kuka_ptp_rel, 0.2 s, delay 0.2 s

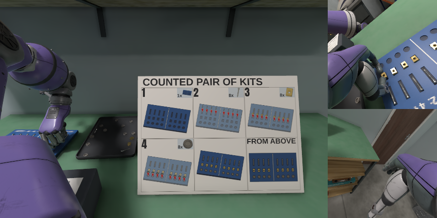R joints -52 63 134 130 106 -79 19, 332 -398 239, 17 0 -98, 98 0 17, 96, tips 15 -12 123, 21 106 124, 4 106 125, -13 107 122. L joints 15 121 -43 66 152 -90 173, 239 627 17, 5 4 -100, 72 70 6, 3, tips 18 -33 106, 19 -59 108, 7 -44 65, -11 -42 58. Torso joints 257. Base. Head 45 27. Camera 194 65 369, 63 63 -45, 71 -71 0

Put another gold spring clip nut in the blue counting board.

L: GRIP(0.0)
